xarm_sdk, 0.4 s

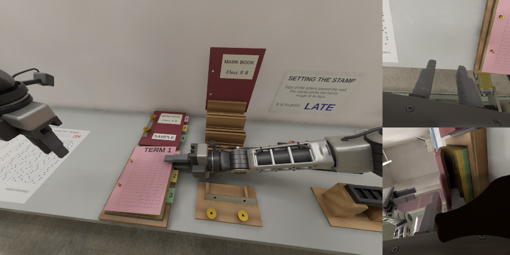R 382 92 50, 4 99 -14, -1 -14 -99, 16. L 315 337 166, 0 0 -100, -21 -98 0, 32. Base. Head 4 42. Camera 123 6 428, 74 5 -67, 7 -100 0
right.set_servo_cartesian([382.3, 91.8, 49.8, -98.0, 0.0, -2.1])
right.set_gripper_position(121)
left.set_servo_cartesian([315.3, 336.9, 166.2, 179.8, 0.0, -12.1])
left.set_gripper_position(245)
base.move(0.0, 0.0, 0.0)
head.move(4.0, 42.0)

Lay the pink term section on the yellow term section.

right.set_servo_cartesian([381.1, 67.8, 51.0, -98.0, 0.0, -2.1])
right.set_gripper_position(120)
head.move(4.0, 41.9)
